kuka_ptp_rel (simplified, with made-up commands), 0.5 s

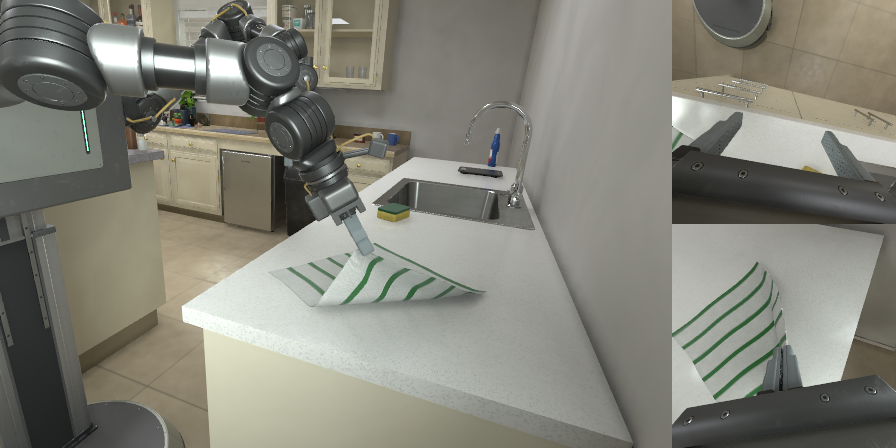R joints 105 -12 -116 40 -52 18 -57, 743 67 119, 43 27 -86, 53 -85 0, 2. L joints -20 132 16 114 -64 31 135, 421 473 170, 0 0 -100, 0 100 0, 110. Torso joints 709. Camera 891 -467 336, -33 89 -32, 93 37 6

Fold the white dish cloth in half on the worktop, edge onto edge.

R: PTP_REL {A1 4.98, A2 -4.48, A3 2.47, A4 5.38, A5 -4.36, A6 6.15, A7 -2.86}
R: GRIP(0.0)
L: PTP_REL {A1 -0.12, A2 0.18, A3 0.17, A4 0.04, A5 0.04, A6 0.05, A7 0.22}
